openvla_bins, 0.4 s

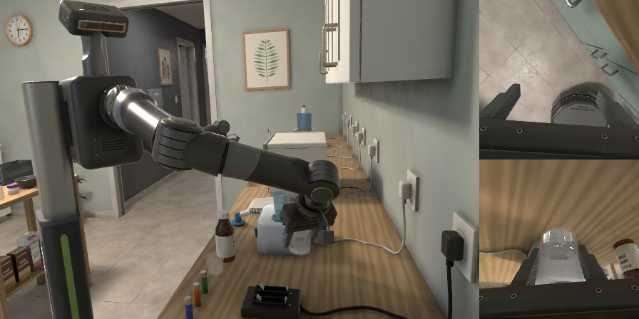R 139 189 874, -10 70 71, -96 10 -24, 53. L -76 53 1763, 5 98 19, 55 13 -82, 110. Camera 432, -5 -98 -19

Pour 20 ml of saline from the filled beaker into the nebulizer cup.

129 159 134 126 131 129 114 128 128 128 128 128 128 255
